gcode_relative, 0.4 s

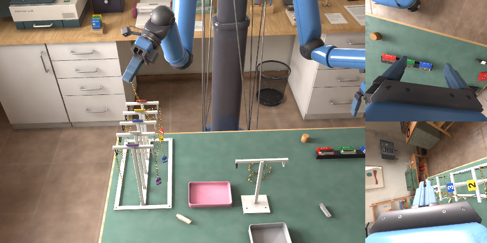R 538 -437 422, 62 -54 -56, -65 3 -76, 4. L 464 433 154, 0 0 -100, 0 100 0, 94. Base. Camera 1489 -307 1055, -75 3 -66, 6 100 -3

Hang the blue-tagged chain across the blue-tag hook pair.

T1 G91 G1 X-0.7 Y-65.9 Z-46.5 A5.6 B4.6 C5.4 S0.0
